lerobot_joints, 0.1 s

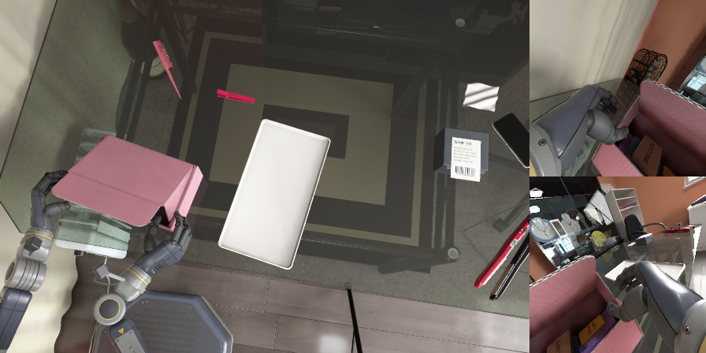R joints 8 -17 -49 109 -88 -70 142, 433 -115 891, 91 11 -41, 21 -95 22, 34, tips 15 23 124, 21 72 125, 4 71 126, -12 72 121, -27 74 110. L joints -27 -17 12 113 -41 -24 109, 499 135 891, 74 -54 -40, -65 -72 -23, 34, tips 15 -22 124, 21 -71 125, 4 -71 125, -13 -72 121, -28 -74 109. Torso joints 544. Base. Camera 282 -375 1919, 26 3 -96, 10 -99 -1
{"right_j1.pos": 8.4, "right_j2.pos": -17.0, "right_j3.pos": -48.9, "right_j4.pos": 108.7, "right_j5.pos": -88.1, "right_j6.pos": -69.5, "right_j7.pos": 142.4, "right_grip.pos": 35, "right_thumb_x.pos": 15.3, "right_thumb_y.pos": 22.5, "right_thumb_z.pos": 124.0, "right_index_x.pos": 20.8, "right_index_y.pos": 71.6, "right_index_z.pos": 125.4, "right_middle_x.pos": 4.4, "right_middle_y.pos": 71.1, "right_middle_z.pos": 125.5, "right_ring_x.pos": -12.5, "right_ring_y.pos": 72.0, "right_ring_z.pos": 121.5, "right_little_x.pos": -27.4, "right_little_y.pos": 73.6, "right_little_z.pos": 109.7, "left_j1.pos": -27.0, "left_j2.pos": -16.7, "left_j3.pos": 11.7, "left_j4.pos": 112.8, "left_j5.pos": -40.7, "left_j6.pos": -23.6, "left_j7.pos": 109.0, "left_grip.pos": 35, "left_thumb_x.pos": 15.2, "left_thumb_y.pos": -22.3, "left_thumb_z.pos": 124.5, "left_index_x.pos": 20.7, "left_index_y.pos": -71.2, "left_index_z.pos": 125.0, "left_middle_x.pos": 4.5, "left_middle_y.pos": -70.8, "left_middle_z.pos": 125.2, "left_ring_x.pos": -12.8, "left_ring_y.pos": -71.5, "left_ring_z.pos": 121.4, "left_little_x.pos": -27.6, "left_little_y.pos": -73.9, "left_little_z.pos": 108.9, "t1.pos": 543.5, "forward.pos": 0.0, "left.pos": 0.0, "turn_left.pos": 0.0}

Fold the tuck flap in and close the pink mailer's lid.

{"right_j1.pos": 8.7, "right_j2.pos": -21.2, "right_j3.pos": -45.5, "right_j4.pos": 116.9, "right_j5.pos": -83.1, "right_j6.pos": -66.7, "right_j7.pos": 133.6, "right_grip.pos": 35, "right_thumb_x.pos": 15.2, "right_thumb_y.pos": 22.1, "right_thumb_z.pos": 124.1, "right_index_x.pos": 20.7, "right_index_y.pos": 71.9, "right_index_z.pos": 125.2, "right_middle_x.pos": 4.4, "right_middle_y.pos": 71.1, "right_middle_z.pos": 125.6, "right_ring_x.pos": -12.5, "right_ring_y.pos": 72.1, "right_ring_z.pos": 121.7, "right_little_x.pos": -27.5, "right_little_y.pos": 73.8, "right_little_z.pos": 109.7, "left_j1.pos": -27.1, "left_j2.pos": -17.8, "left_j3.pos": 14.2, "left_j4.pos": 116.3, "left_j5.pos": -38.0, "left_j6.pos": -26.0, "left_j7.pos": 104.9, "left_grip.pos": 36, "left_thumb_x.pos": 15.0, "left_thumb_y.pos": -22.5, "left_thumb_z.pos": 124.5, "left_index_x.pos": 20.7, "left_index_y.pos": -71.5, "left_index_z.pos": 125.0, "left_middle_x.pos": 4.5, "left_middle_y.pos": -70.6, "left_middle_z.pos": 125.0, "left_ring_x.pos": -12.9, "left_ring_y.pos": -71.5, "left_ring_z.pos": 121.4, "left_little_x.pos": -27.5, "left_little_y.pos": -74.0, "left_little_z.pos": 108.7, "t1.pos": 543.5, "forward.pos": 0.0, "left.pos": 0.0, "turn_left.pos": 0.0}
